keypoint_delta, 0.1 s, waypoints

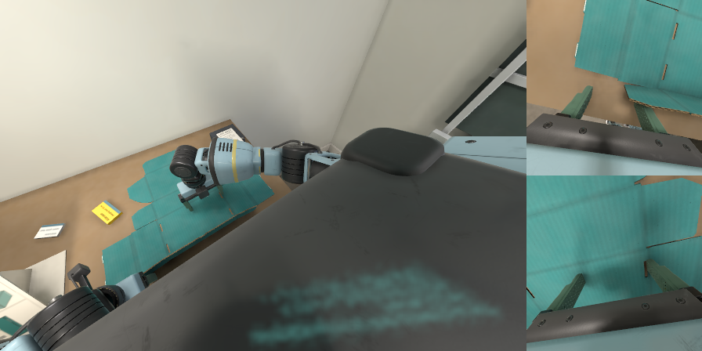R -211 571 317, 0 100 0, 82 0 57, 110. L -337 551 39, -19 94 27, 82 0 57, 75. Base. Camera 586, 0 80 60, 100 0 0

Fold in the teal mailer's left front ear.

R501508502497500497505500501 L474503528498499503499499503 B500500500
